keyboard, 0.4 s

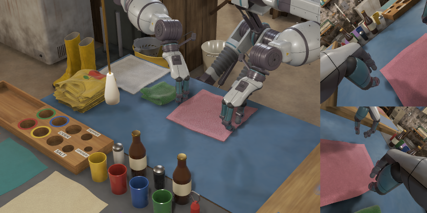R 52 930 1490, 0 100 0, 18 0 -98, 15, tips 21 40 154, 30 75 155, 5 76 155. L 231 931 1304, -1 100 -1, 74 1 67, 25, tips 22 -35 154, 30 -81 155, 6 -81 154. Base. Camera 1805, -2 55 84, 100 3 0

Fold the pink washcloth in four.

R> a12 f1 s16 e13 z4 thumb 0 -1 0 index 0 1 0 middle 0 2 0 L> a12 f5 w3 x1
